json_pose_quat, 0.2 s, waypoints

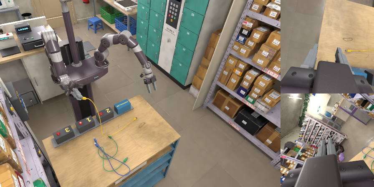R 498 -212 510, 100 4 1, 3 -64 -77, 7. L 526 393 259, 49 -2 -87, -3 -100 1, 50. Base. Camera 1340 -459 1358, -54 47 -70, 62 78 5
{"right": {"position": [0.498, -0.212, 0.510], "rotation": [0.315, -0.641, 0.287, -0.638], "gripper": 0.007}, "left": {"position": [0.526, 0.393, 0.259], "rotation": [0.008, 0.967, -0.014, 0.256], "gripper": 0.050}, "base": [0.000, 0.000, 0.000]}

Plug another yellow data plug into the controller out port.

{"right": {"position": [0.495, -0.265, 0.485], "rotation": [0.291, -0.643, 0.333, -0.625], "gripper": 0.000}}
